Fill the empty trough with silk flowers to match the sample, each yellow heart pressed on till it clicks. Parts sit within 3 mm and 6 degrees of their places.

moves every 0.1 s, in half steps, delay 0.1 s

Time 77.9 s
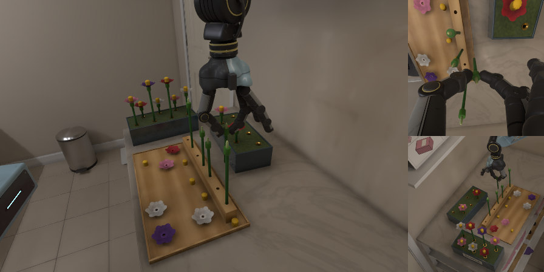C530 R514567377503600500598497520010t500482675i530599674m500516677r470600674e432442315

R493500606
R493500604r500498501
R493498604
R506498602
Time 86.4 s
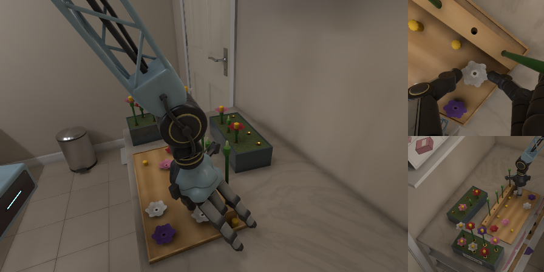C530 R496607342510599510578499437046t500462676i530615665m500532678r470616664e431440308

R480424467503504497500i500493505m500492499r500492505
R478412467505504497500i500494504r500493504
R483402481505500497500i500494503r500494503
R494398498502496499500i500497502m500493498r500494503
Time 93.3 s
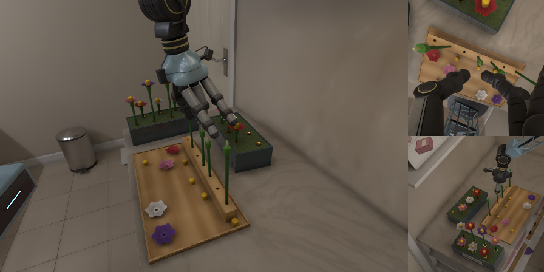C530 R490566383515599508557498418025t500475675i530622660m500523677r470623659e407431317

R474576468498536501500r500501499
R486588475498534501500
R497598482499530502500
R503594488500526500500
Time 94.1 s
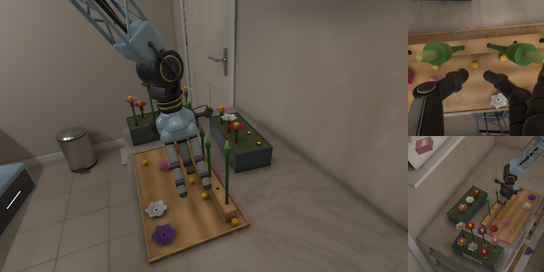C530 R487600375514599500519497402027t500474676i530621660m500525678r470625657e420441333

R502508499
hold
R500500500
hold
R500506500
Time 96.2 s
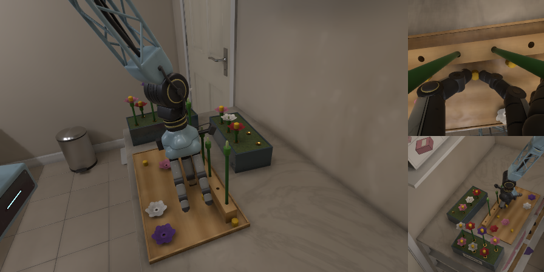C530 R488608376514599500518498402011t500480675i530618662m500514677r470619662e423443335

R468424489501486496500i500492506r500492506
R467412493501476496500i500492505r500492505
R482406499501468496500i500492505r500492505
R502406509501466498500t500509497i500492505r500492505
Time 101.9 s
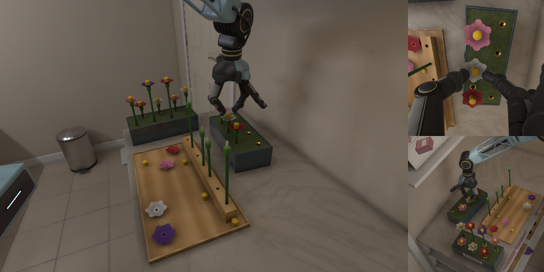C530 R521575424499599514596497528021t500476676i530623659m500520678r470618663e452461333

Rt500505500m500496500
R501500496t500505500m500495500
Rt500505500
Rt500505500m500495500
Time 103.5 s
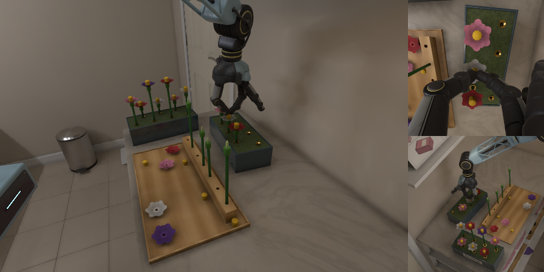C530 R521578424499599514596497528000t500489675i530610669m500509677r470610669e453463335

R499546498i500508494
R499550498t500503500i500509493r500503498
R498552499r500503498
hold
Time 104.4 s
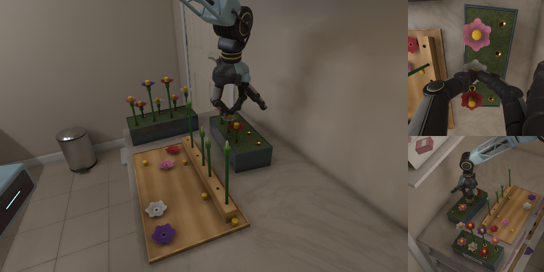C530 R521578424499599514596497528000t500490675i530615665m500509678r470616664e453463335

R499502498i500505496m500491497
R500498500
R500494500r500499501
R500490500t500504498
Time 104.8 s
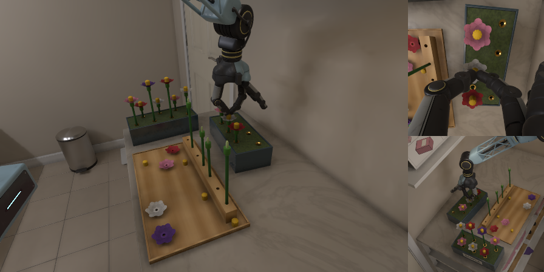C530 R521577424499599514596497528000t500490676i530618663m500509678r470616664e452463335

R501486498t500499499i500503497m500497498r500502499
R500486500t500491500i500505496m500507500r500506495
R500490500t500486500m500514500r500508493
Rt500487500i500508493m500514500
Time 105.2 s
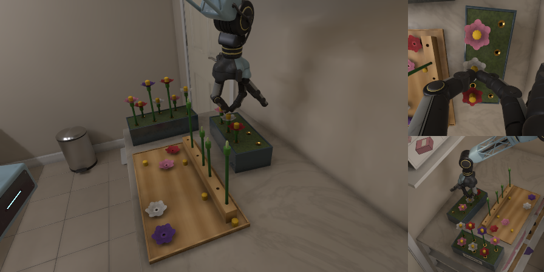C530 R521575424499599514596497528003t500485676i530619662m500511678r470620661e452462334

Ri500505496
Rt500496500
R499498498
R497484495t500498500m500502500
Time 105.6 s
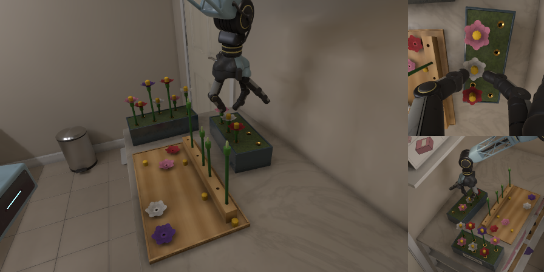C530 R521575424499599514596497528025t500475676i530624657m500523678r470624657e451461334

R493468490500498500500
R478468467496490499500
R460474443494484498500
R449478425493480496500e458448449
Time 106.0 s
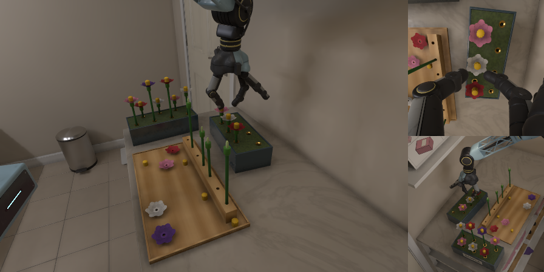C530 R518569419499599512595497533028t500473676i530625657m500525678r470625657e446455329

R443478415491478495500
R440480412490478497500
R439480414490478497500
R448486421492480498500
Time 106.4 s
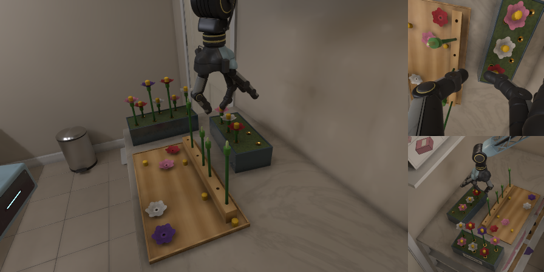C530 R505564401501600507588496547028t500473676i530625657m500525678r470625657e434443318

R460496430492482498500
R477508448494486498500
R489512466496490499500
R499510483
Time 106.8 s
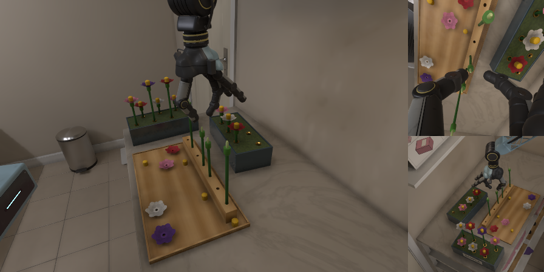C530 R498564388503600503581496558028t500473676i530625657m500525678r470625657e426438312

R500504494498498499500
hold
hold
R500512500
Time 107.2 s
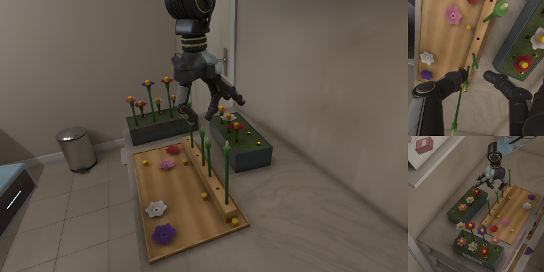C530 R498565386503600502580496559028t500473676i530625657m500525678r470625657e426438312

R500526500
R500538500
R500540500
R500538500
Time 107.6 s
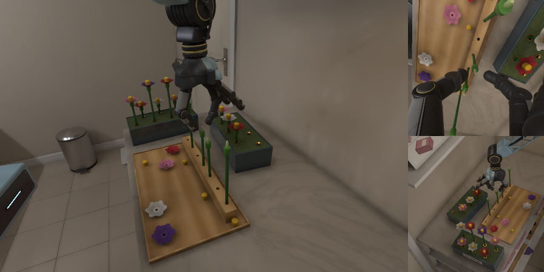C530 R498571386503600502580496559028t500473676i530625657m500525678r470625657e430440314

R498530499t500501500m500499500
R500516500t500505500m500495500
R500506500t500508500m500492500
Rt500510500m500490500
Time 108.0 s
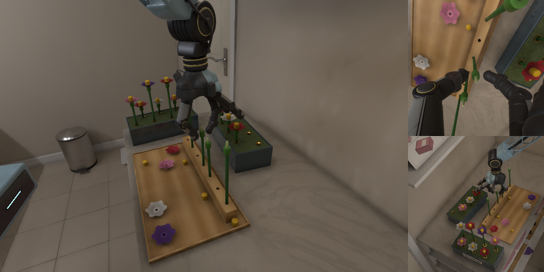C530 R498576386503600502580496559023t500476676i530625657m500522678r470625657e432441315

Rt500503499i500499501m500495498r500499501
Rt500499500i500500499m500501500r500501500
Rt500504498i500498501m500492497r500498502
R500496500t500511496i500494505m500484494r500493506
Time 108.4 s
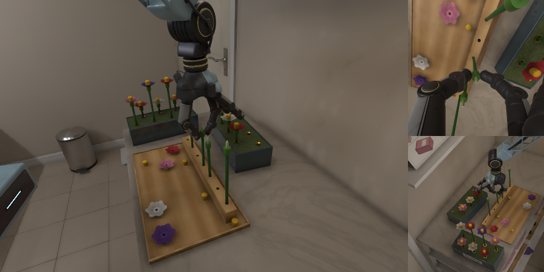C530 R498577386503600502580496559015t500480676i530623658m500518678r470625656e432441315

R500482500t500515494i500493506m500479491r500491508
R501462498t500514495i500492506r500492507
R501442498t500513495i500492506r500494505
R499430502i500492505r500494504
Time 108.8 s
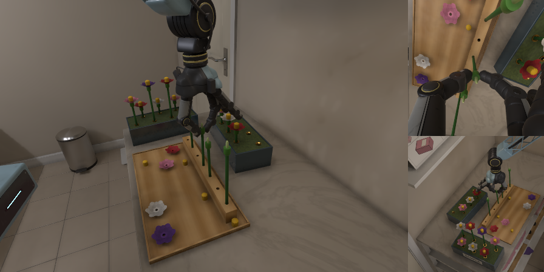C530 R498571386503600502580496559010t500482675i530615664m500515677r470614666e428439313

R503426520496496499500i500492505r500496503
R509426540491490493500i500492505r500496503
R512436566485482487500i500492505r500496503
R513444587482478484500i500492505r500499501
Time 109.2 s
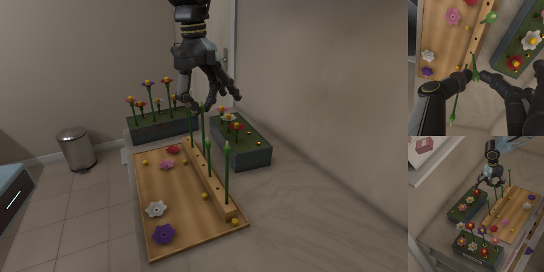C530 R499555392507600498577496564010t500482675i530606670m500515677r470608670e424438317

R516450598480476482500i500491504
R522452598481474480500i500493504
R529460596481472478500e522534569
R538472594484472477500e526540570
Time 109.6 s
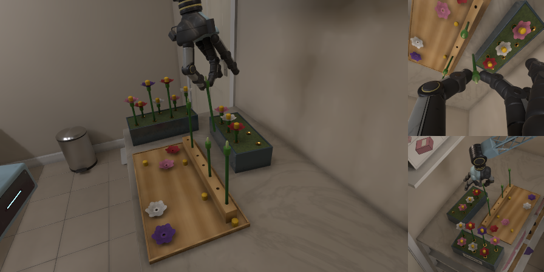C530 R504544412521597487563497577010t500482675i530596676m500515677r470608670e429444331

R546492594486474477500
R550508593489476480500
R549530591495482488500
R549548585502488499500
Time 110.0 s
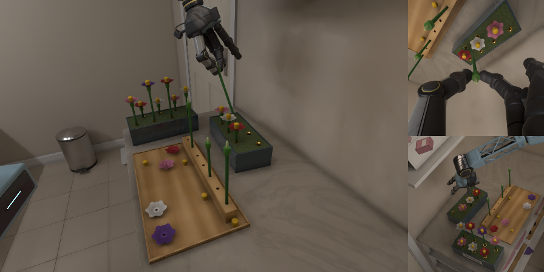C530 R514543432537591483548497588010t500482675i530595677m500515677r470608670e436456347

R546554580509494513500
R545552575514498525500e556588558
R543540562517502530500e555588547
R536526550518504530500
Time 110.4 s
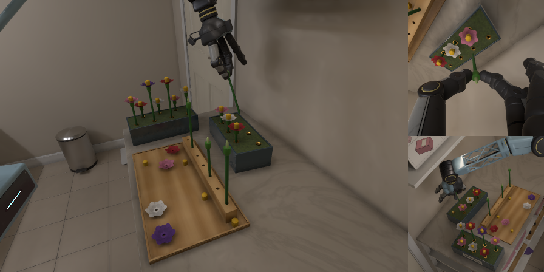C530 R523553449525596489546498589010t500482675i530595677m500515677r470608670e447474360

R529514531519504528500
R522508519516502525500
R512502510512502518500
R507500504509502513500
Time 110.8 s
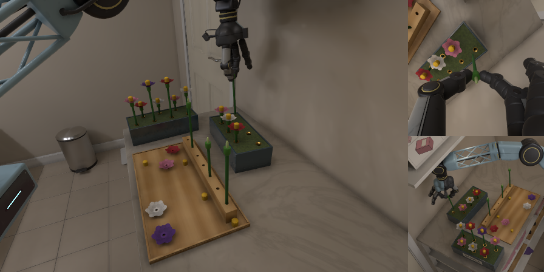C530 R528556456506600500548497588010t500482675i530595677m500515677r470608670e456488363

hold
hold
R500500500
hold
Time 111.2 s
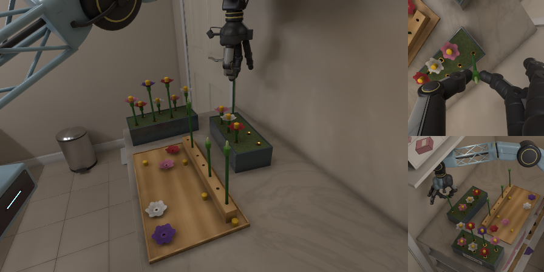C530 R529556457502600503549497587010t500482675i530595677m500515677r470608670e457489362

R501502498502500501500
R502508494504500499500
R501514490508500500500
R498520491
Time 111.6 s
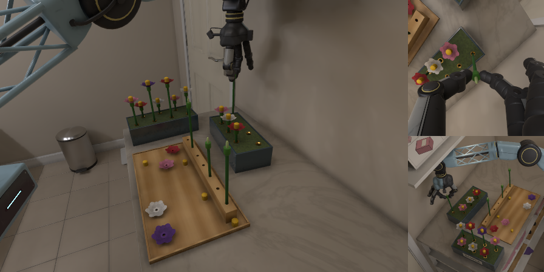C530 R529557456502600505549495587010t500482675i530595677m500515677r470608670e458486359

R499524496
R499536502
R500548500
R501552498
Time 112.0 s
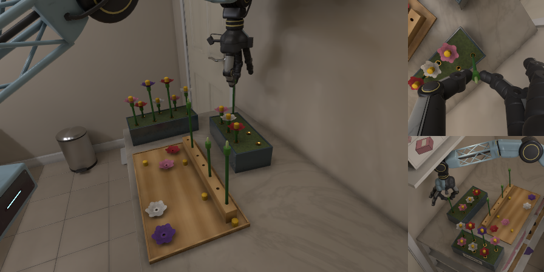C530 R529564455502600507549493587010t500482675i530595677m500515677r470608670e460487358

R500552500t500509497m500485494
R500544500t500503499m500495498
R501534498t500500499m500499500
R501516498501500498500t500501500m500499500
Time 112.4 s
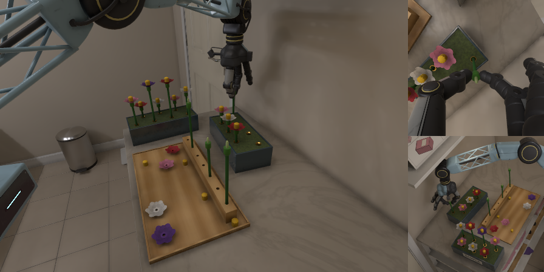C530 R529575455501600507549493587012t500481675i530595677m500516677r470608670e461489358

Rt500501500m500499500
hold
hold
Rt500498499m500502499
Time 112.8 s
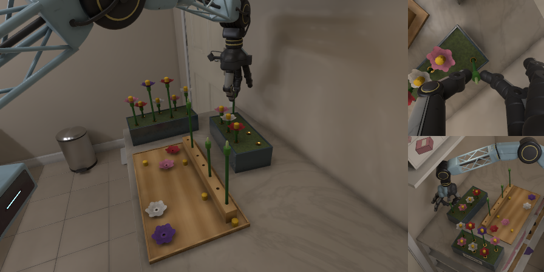C530 R529576455502600507549493587013t500481675i530595677m500517678r470608670e461488357

Rt500496499m500503499
hold
Rt500498500i500505497m500502500r500503498
R498490499t500496501i500516491m500504501r500509493
R498474499i500517490m500504501r500512491
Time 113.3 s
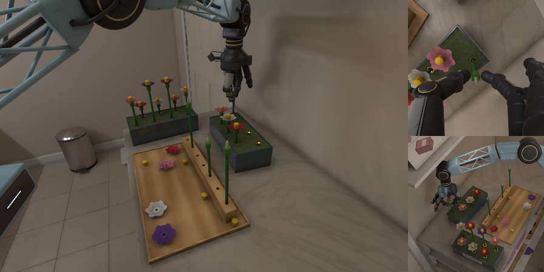C530 R529576455502600507549493587019t500477675i530598675m500520677r470610669e461488357

R493456502500498500500i500516490
R486448506i500515489r500509493
R467448505499496502500i500511491m500501500
R445454495499492502500i500507494m500501500r500505496
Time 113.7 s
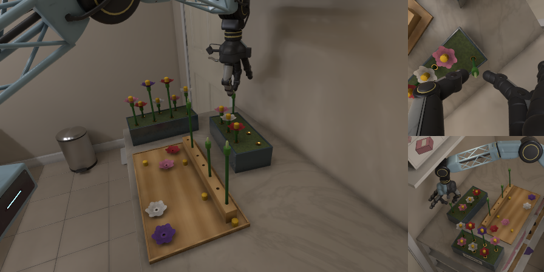C530 R527567456502600507548493587026t500474675i530620662m500523678r470620661e458484357

R437462467498488501500t500499500
R441468436498488501500r500503497e477420429
R450476411499490502500t500496500i500501499m500504500e477418412
R455480402499492502500t500492500m500507500e473420411
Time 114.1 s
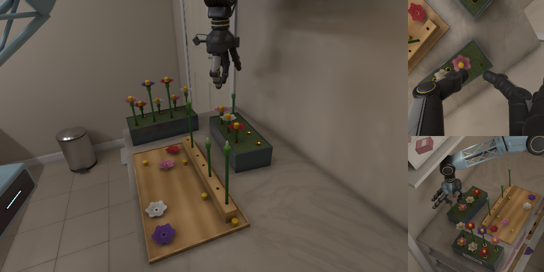C530 R514559447501600506541494591027t500474675i530624657m500524678r470624658e452467343

R453478401499492502500t500490500m500510500
R453478403499492504500t500488500m500511500
R451478403497492503500t500489500m500511500
R450480405497490503500m500507500
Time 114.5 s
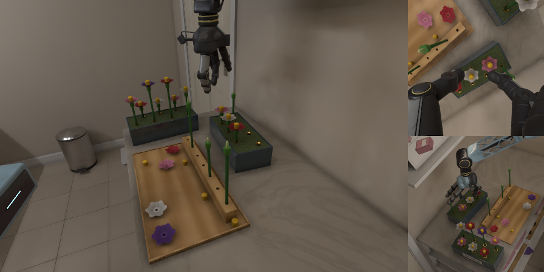C530 R504555426500600506535494593050t500463676i530625657m500536678r470624657e443451326

R448482406499490504500
R448486404499492504500
R448490404498492501500
R451500403498492501500
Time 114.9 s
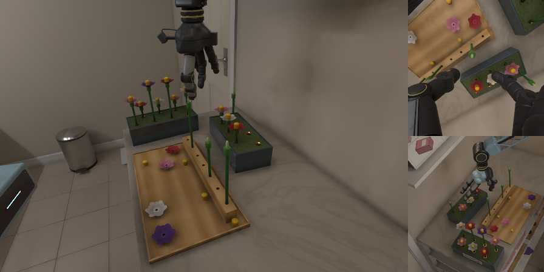C530 R492551406499600506528495596060t500457675i530625657m500541678r470624657e429439312

R453512403497492503500
R458528405497494503500
R463544410498494501500
R468558416498494499500
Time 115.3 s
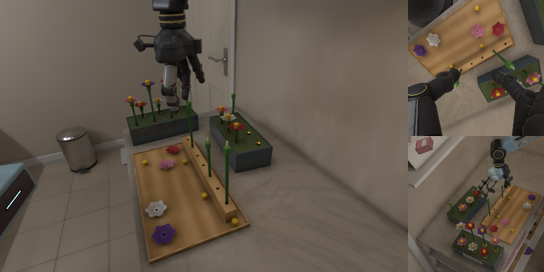C530 R482555385498600505523496597060t500457675i530625657m500541678r470624657e416432303

R470568423498496499500
R472576430498494499500
R472582436498492499500
R471586440498492499500
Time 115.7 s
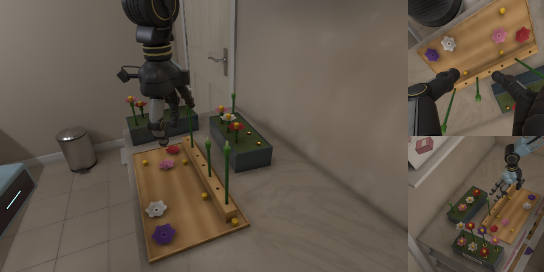C530 R475571369499600504518496598060t500457675i530625657m500541678r470624657e414431300

R470586444496492499500e526510491
R470586446496490499500
R472582451499490498500
R475572457499492498500
